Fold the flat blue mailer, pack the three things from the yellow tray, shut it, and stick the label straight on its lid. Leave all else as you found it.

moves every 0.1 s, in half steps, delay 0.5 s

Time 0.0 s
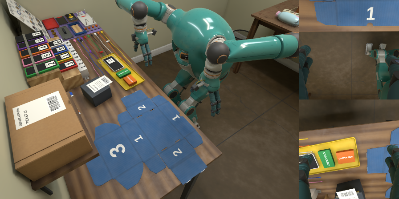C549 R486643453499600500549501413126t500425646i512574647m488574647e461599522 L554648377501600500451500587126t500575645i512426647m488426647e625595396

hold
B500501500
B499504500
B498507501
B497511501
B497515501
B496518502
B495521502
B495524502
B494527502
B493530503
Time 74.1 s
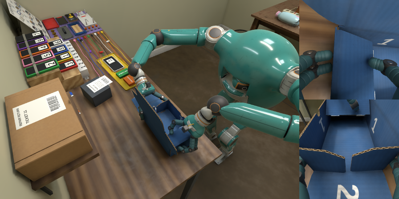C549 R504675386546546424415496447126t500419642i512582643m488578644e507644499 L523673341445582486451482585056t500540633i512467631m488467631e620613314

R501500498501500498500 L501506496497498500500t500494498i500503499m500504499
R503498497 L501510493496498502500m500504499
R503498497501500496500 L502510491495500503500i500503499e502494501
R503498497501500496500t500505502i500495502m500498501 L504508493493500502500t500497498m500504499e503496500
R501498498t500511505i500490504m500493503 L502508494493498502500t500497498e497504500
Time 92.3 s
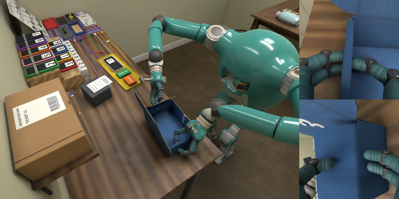C549 R504662385501548412476585547049t500467630i512531631m488537631e511629512 L525679336438569461451505587005t500510629i512489630m488489630e616616315

R498504493512502510500t500500501e491606470
R495508493521506515500e493608445
R492510491528508520500t500501501e494576431
R493512489531506522500e494536428
R494514488531506522500t500502500e495516427
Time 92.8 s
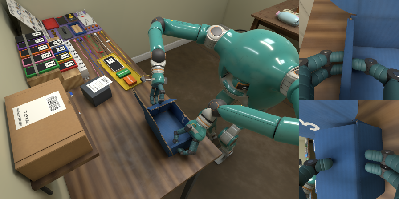C549 R504663384497557418471578555050t500466629i512532631m488533630e509630508 L525679336438569461451505587005t500510629i512489630m488489630e616616315

R496516489532504524500e496500432
R496518489532504524500m500499500
R493522489531504525500
R494524492529504524500t500501501
R492524494525504523500t500504500i500497499m500497499
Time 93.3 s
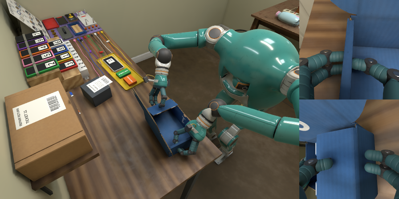C549 R503665383483571432463559571049t500466629i512532631m488532630e507651494 L525679336438568461451505587005t500510629i512489630m488489630e616616315

R493522496520504519500t500503500
R493520499513502513500t500504499i500495499m500496499
R494516501508500509500t500503500m500497500
R493514502505500509500t500503500m500497500
R493514502505500509500t500503500i500498500
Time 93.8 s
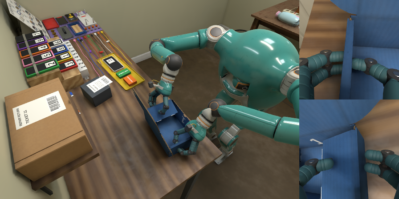C549 R502670381464581454456528585047t500467629i512532631m488531630e507648478 L525679336438568461451505587005t500510629i512489630m488489630e616616315

R492516504505502509500i500498500m500498500
R493514505506502508500
R495510503506500505500t500502500i500498500m500498500
R496508502506500505500t500503500
R493508502508500506500i500498500m500498500
